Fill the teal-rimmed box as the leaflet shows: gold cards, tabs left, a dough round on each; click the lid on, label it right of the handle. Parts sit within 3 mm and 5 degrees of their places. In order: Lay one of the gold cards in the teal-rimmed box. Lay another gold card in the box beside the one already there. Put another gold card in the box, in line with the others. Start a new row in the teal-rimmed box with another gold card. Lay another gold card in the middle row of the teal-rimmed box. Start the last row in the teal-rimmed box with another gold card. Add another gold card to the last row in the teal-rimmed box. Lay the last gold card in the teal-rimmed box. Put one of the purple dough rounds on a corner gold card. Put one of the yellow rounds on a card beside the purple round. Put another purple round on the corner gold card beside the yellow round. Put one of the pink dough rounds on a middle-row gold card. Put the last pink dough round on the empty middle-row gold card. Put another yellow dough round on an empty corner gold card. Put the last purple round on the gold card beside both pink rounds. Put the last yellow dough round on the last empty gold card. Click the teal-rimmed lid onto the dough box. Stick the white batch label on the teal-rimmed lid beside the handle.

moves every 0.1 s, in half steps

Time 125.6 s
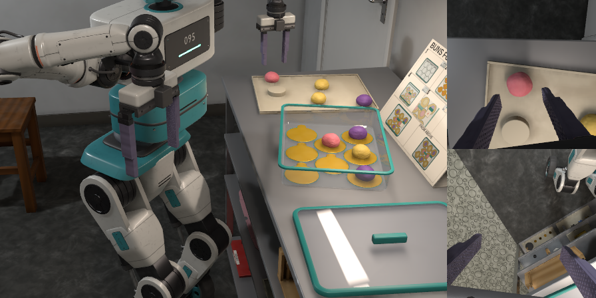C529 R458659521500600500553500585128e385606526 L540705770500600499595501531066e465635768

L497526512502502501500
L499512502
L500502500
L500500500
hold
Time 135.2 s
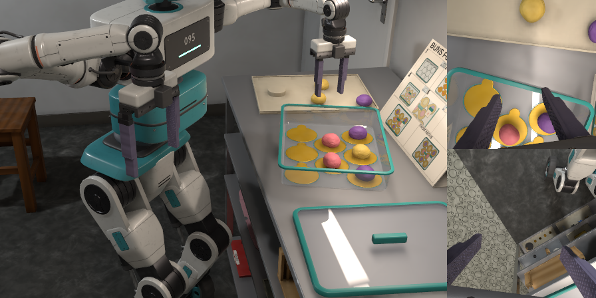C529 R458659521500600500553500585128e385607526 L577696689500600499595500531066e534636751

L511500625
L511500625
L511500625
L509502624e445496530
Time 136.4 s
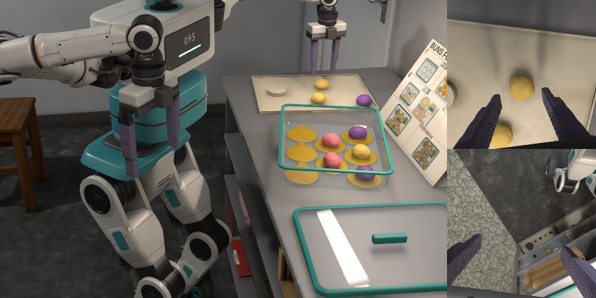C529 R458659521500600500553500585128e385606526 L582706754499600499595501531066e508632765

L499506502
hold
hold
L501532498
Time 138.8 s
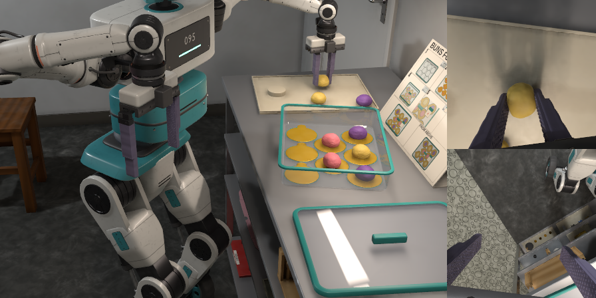C529 R458659521500600500553500585128e385606526 L582716754500600500595500531040e510632765

L493404480500496500500e485504505
L484414448500492500500
L474436414502490501500
L467462394502486501500
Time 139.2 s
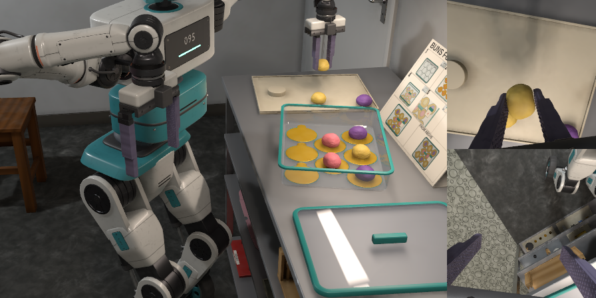C529 R458659521500600500553500585128e385606526 L579698743501600501593499536040e507632766

L464484385499484502500
L463498382497484501500
L462502379499484502500
L462502379499482502500
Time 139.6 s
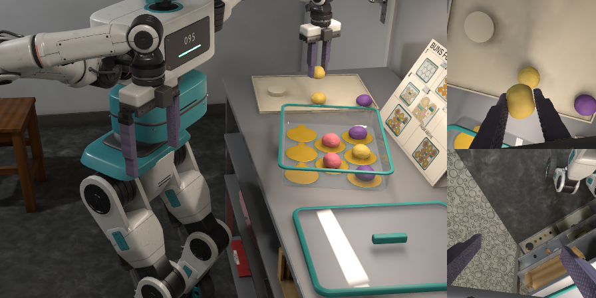C529 R458659521500600500553500585128e385606526 L571696718501600501588498547040e512632764

L462502379497482501500
L461502381497484503500
L463504382497484503500
L464506385497486501500
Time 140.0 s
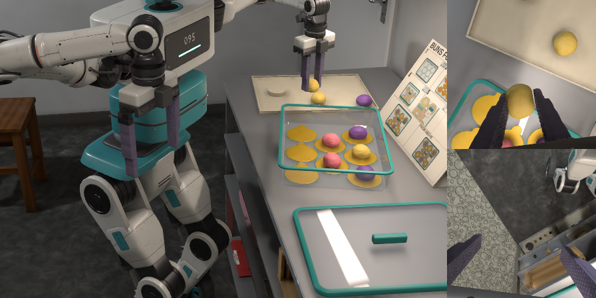C529 R458659521500600500553500585128e385606526 L563696692500600501581499558040e526634757

Re500500500 L466510392500488500500e576510440
L471516406500490500500
L478522426497492501500
L484528453
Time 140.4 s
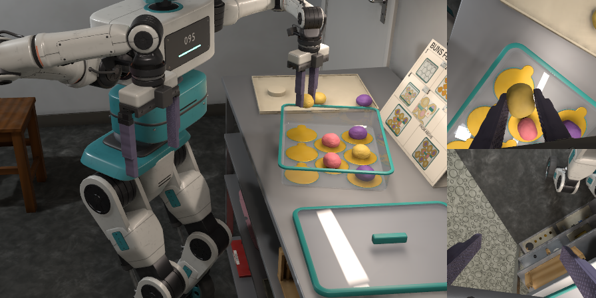C529 R458659521500600500553500585128e385606526 L556699671500600501577499564040e541636744

L493526475
L496516490
hold
hold
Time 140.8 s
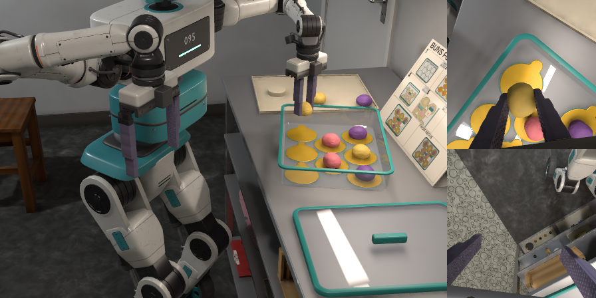C529 R458659521500600500553500585128e385606526 L555703668500600500576500565040e543638742

hold
L500520500
L500542500
L499556502
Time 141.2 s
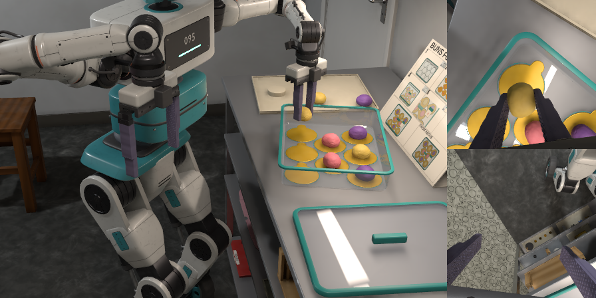C529 R458659521500600500553500585128e385606526 L555709668500600500576500565040e543639742

L499558502
L500548500
L500534500
L500522500
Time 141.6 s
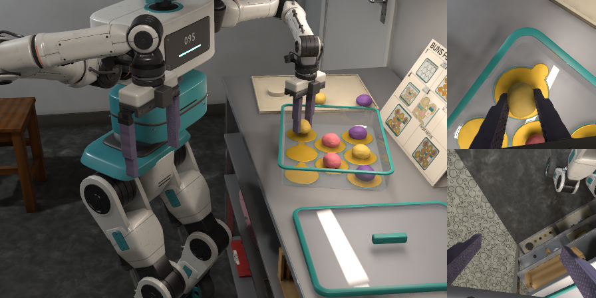C529 R458659521500600500553500585128e385606526 L555719668500600500576500565040e543642741

L500516500
L500510500
L500504500
L500502500
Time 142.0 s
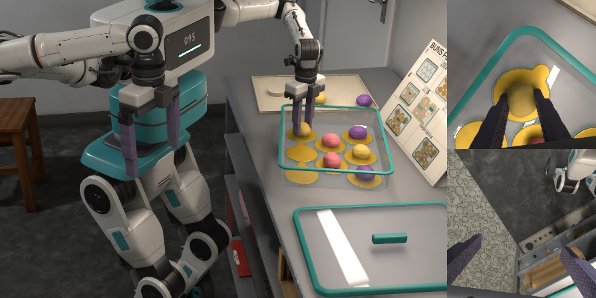C529 R458659521500600500553500585128e385606526 L555721668500600500576500565040e543642741

hold
hold
hold
L500500500500500500526
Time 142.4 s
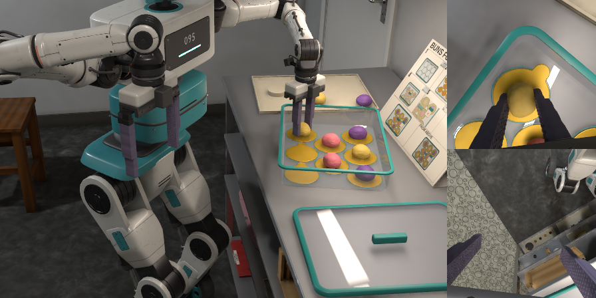C529 R458659521500600500553500585128e385606526 L555721668500600500576500565040e543642741

hold
hold
hold
hold
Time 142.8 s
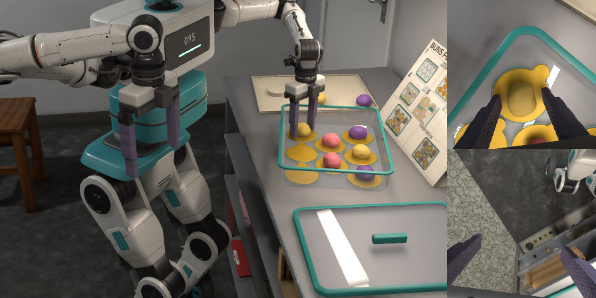C529 R458659521500600500553500585128e385606526 L555721668500600500576500565066e543642741

hold
L500486500
L500464500
L503434503
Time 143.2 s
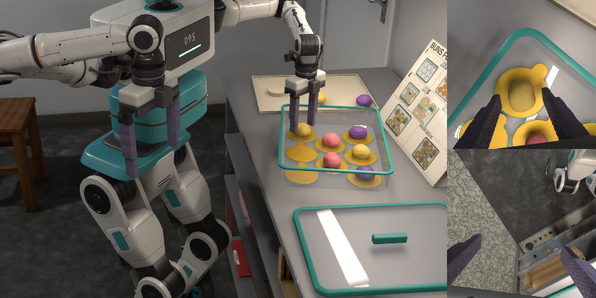C529 R458659521500600500553500585128e385606526 L555715668500600500576500565066e543641742

L510406508500498500500
L530408527500494500500
L560432554500492500500
L582460576499490502500
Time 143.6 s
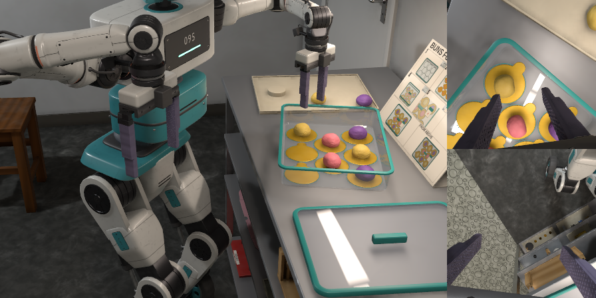C529 R458659521500600500553500585128e385606526 L564698676500600499573500568066e539637746

L591480584499488502500
L593494585502488501500
L593500586503486499500
L594502587501486498500
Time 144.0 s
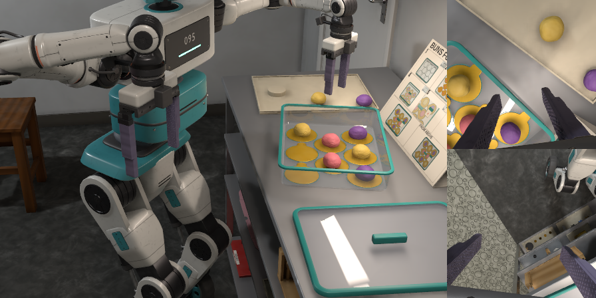C529 R458659521500600500553500585128e385606526 L585696695499600499566502575066e535636750

L596504588501486498500
L595508585503488497500e515498489
L592516582503488497500e523498481
L581524571501490496500e526502478
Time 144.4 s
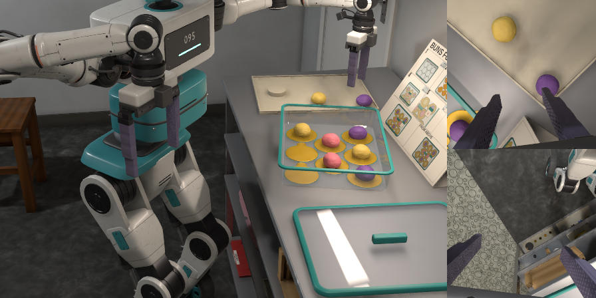C529 R458659521500600500553500585128e385606526 L605699713499600499559502581066e537636748

L565536558503494499500e525506475
L546540540503496497500
L526538521
L512528509
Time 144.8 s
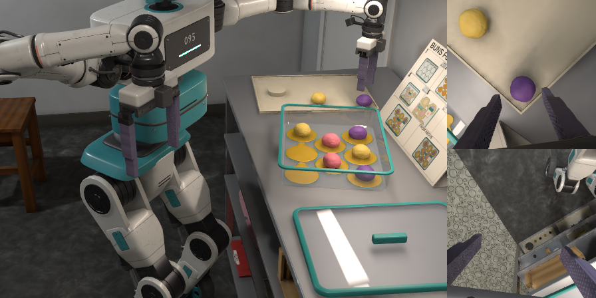C529 R458659521500600500553500585128e385606526 L613706721499600500557501582066e542637743

L504514501
hold
hold
hold
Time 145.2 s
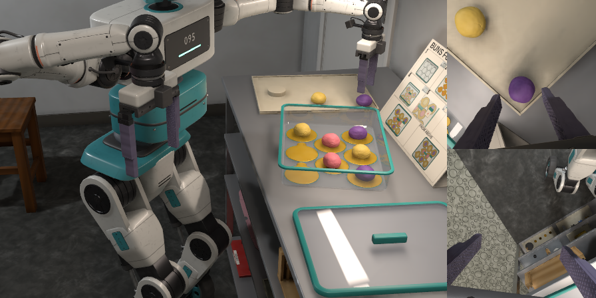C529 R458659521500600500553500585128e385606526 L613707721500600500557500582066e542638743

L502532501500500500494
L502562501
L500558500
L501538498
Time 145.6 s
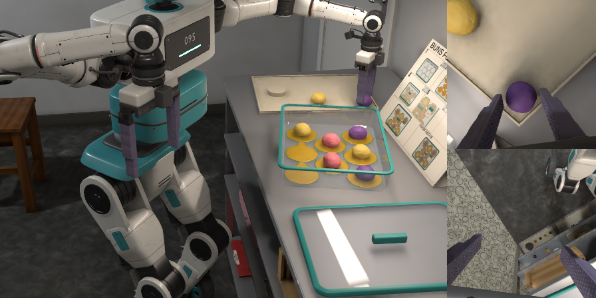C529 R458659521500600500553500585128e385606526 L613717721500600500557500582060e542640742

L501522498
L500516500500498500500
L500510500
L500506500
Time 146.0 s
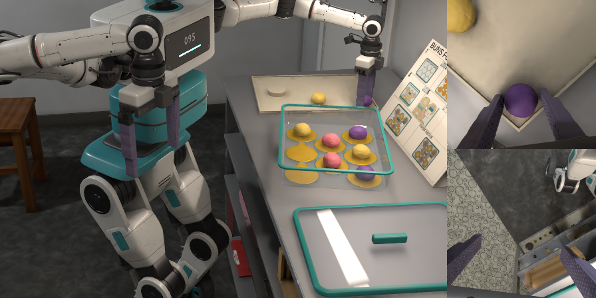C529 R458659521500600500553500585128e385606526 L613721721500600500556500583060e543641742

hold
L500500500
hold
hold
L500500500500500500480
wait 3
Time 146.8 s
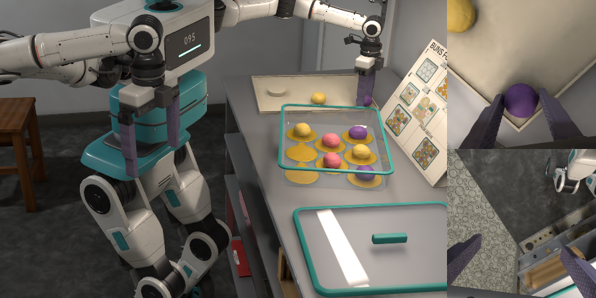C529 R458659521500600500553500585128e385606526 L613721721500600500556500583046e543641742

hold
L500498500500500500497
hold
hold
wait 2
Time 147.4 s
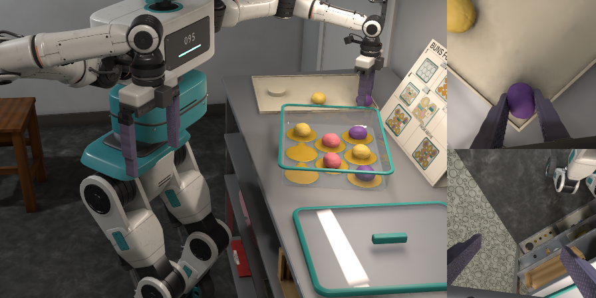C529 R458659521500600500553500585128e385606526 L613721721500600500556500583039e543641742

L500478500
L500452500
L496422494
L489404485
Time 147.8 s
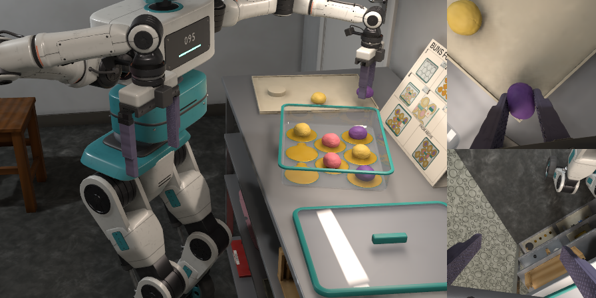C529 R458659521500600500553500585128e385606526 L613711720500600500556500583039e542639743

L469412458
L446436429
L434464411
L430482405
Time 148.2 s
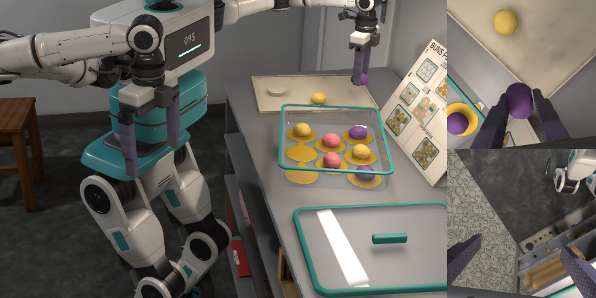C529 R458659521500600500553500585128e385606526 L605697709501600500556499583038e539636746

L427496402e505496498
L426500399e511494494
L424502399
L424502399
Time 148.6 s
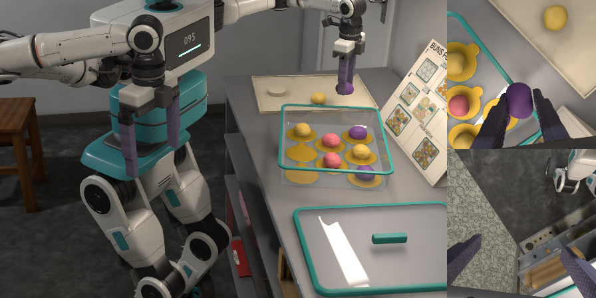C529 R458659521500600500553500585128e385606526 L587695685501600501556499583038e541635744

L426502399
L426502399
L426502399
L425502401e540502436
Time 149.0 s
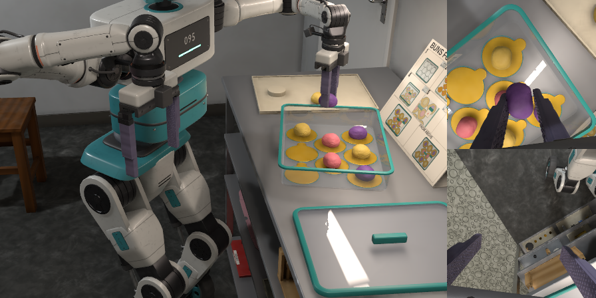C529 R458659521500600500553500585128e385606526 L573695666501600501556499583038e548637734

L428506405e539500434
L433510409e536502426
L442516423
L455522439
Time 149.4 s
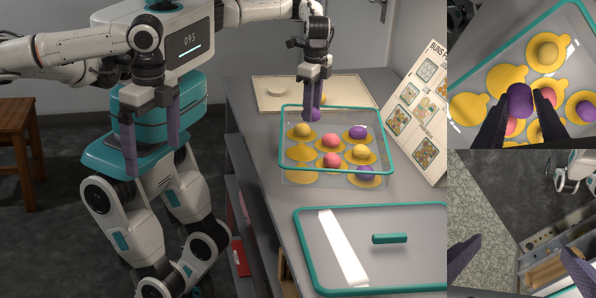C529 R458659521500600500553500585128e385606526 L556698644501600501556499583038e556637718

L470528462
L485524479
L493516491
hold
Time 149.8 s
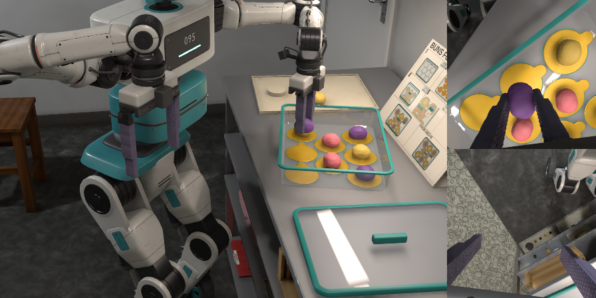C529 R458659521500600500553500585128e385606526 L552703638500600500556500583038e558640713

hold
hold
L500520500
L500544500
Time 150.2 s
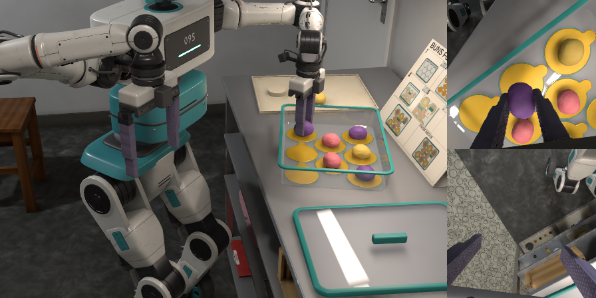C529 R458659521500600500553500585128e385606526 L552706638500600500556500583038e558641713

L499558502
L500558500
L499548502
L500536500
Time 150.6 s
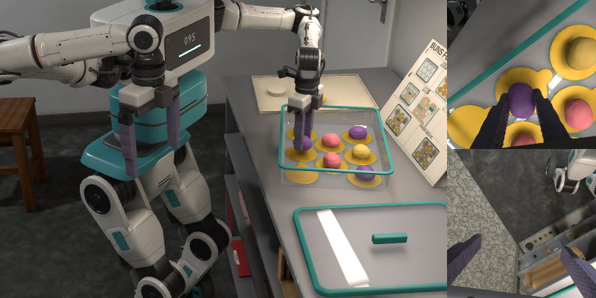C529 R458659521500600500553500585128e385606526 L552716639500600500556500583038e557646713

L500524500498500499500
L500514500
L500508500
L500506500
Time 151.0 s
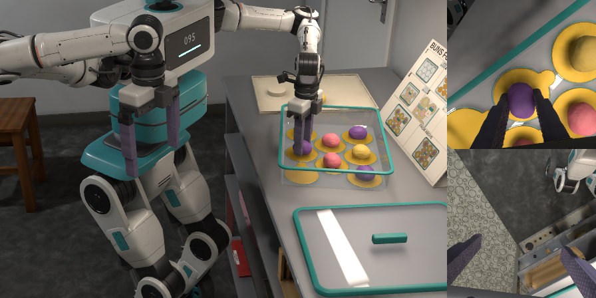C529 R458659521500600500553500585128e385606526 L552721639500600500556500583038e557648714

hold
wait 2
L500500500500500500528
hold
hold
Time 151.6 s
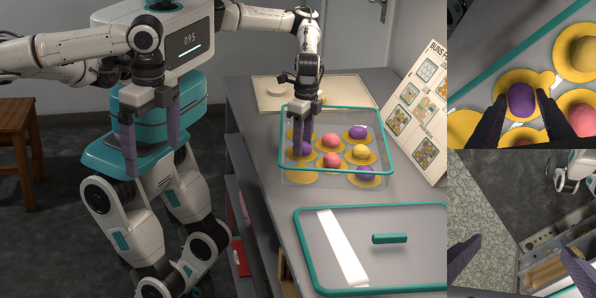C529 R458659521500600500553500585128e385606526 L552721639500600500556500583059e557648714

hold
hold
hold
L500486500
L500464500e503478503
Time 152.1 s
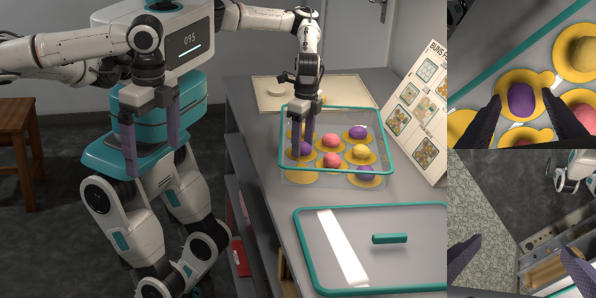C529 R458659521500600500553500585128e385606526 L552720639500600500556500583066e557647714

L500438504
L502410512
L511408537500502500500
L522430575502504501500
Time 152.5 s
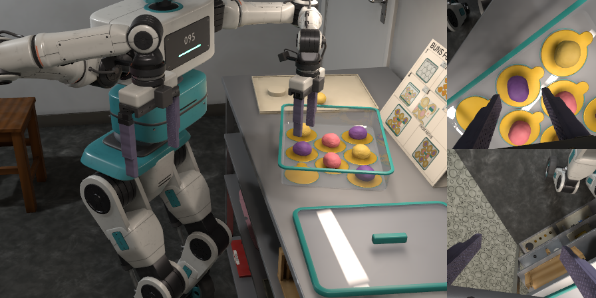C529 R458659521500600500553500585128e385606526 L553703642501600499557500582066e556640718

L527458605501504503500
L531480616499506502500
L532494618500506500500
L532498620503506499500
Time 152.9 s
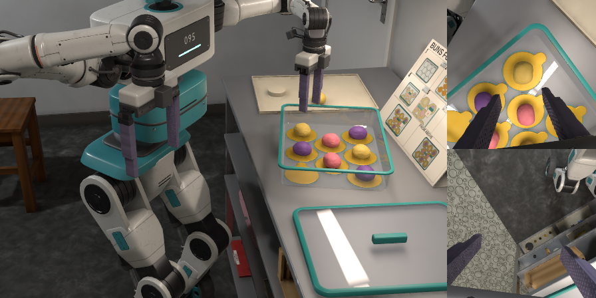C529 R458659521500600500553500585128e385606526 L560697667500600498560501580066e544637741

L534500621503506499500
L534502621502506501500
L534502619502504501500
L532502618503504499500
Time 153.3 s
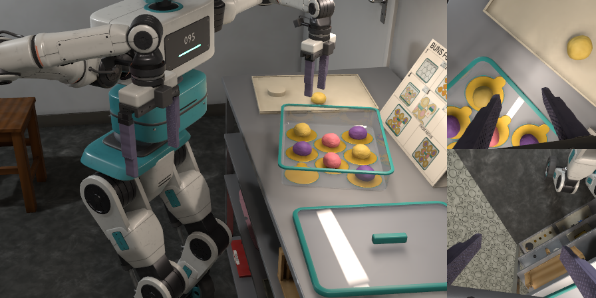C529 R458659521500600500553500585128e385606526 L566697690500600499563501577066e526634757

L532506618503506499500e438494538
L532514614e448500529
L529524600500504500500
L522534580
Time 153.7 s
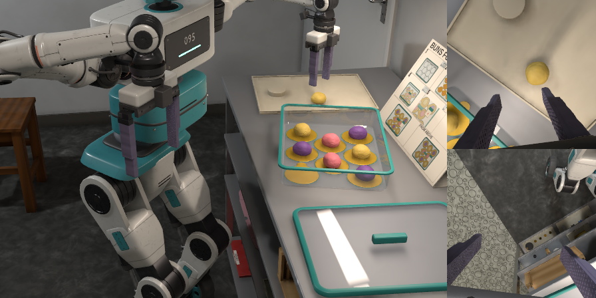C529 R458659521500600500553500585128e385606526 L574700718499600498566502575066e514633763

L515540555503502499500
L508536529
L503526510
hold
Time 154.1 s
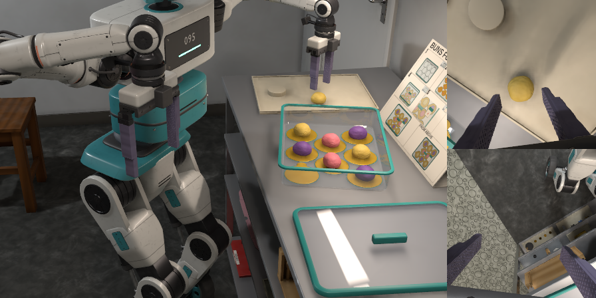C529 R458659521500600500553500585128e385606526 L576707726499600499567501574066e512632764

L500502500
hold
hold
L500530500
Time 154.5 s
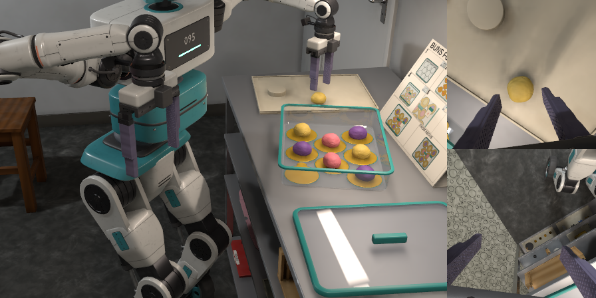C529 R458659521500600500553500585128e385606526 L576708726500600500567500574066e512632764

L498558499
L499556497
L499538497501500498500
L498524499
